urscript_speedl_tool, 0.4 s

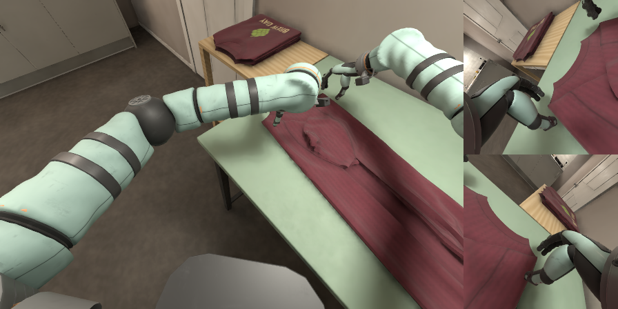R 313 421 500, 0 100 0, -48 0 88, 46, tips 13 10 104, 18 68 105, 3 69 105. L 106 417 393, -1 100 0, 23 0 -97, 45, tips 13 -10 104, 18 -68 105, 3 -68 105. Base. Camera 476, -3 85 53, 100 3 0

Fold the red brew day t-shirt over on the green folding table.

speedl(in_tool([0.001, 0.000, 0.004, 0.00, 0.00, 0.00]), a=5) # right
rq_move(110) # right
set_thumb([0.000, 0.000, 0.000]) # right
set_index([0.000, 0.000, 0.000]) # right
set_middle([0.000, 0.000, 0.000]) # right
speedl(in_tool([0.044, -0.001, 0.011, -0.01, 0.00, -0.02]), a=5) # left
rq_move(111) # left
set_thumb([0.000, 0.000, 0.000]) # left
set_index([0.000, 0.000, 0.000]) # left
set_middle([0.000, 0.000, 0.000]) # left
set_base([0.000, 0.000, 0.000])
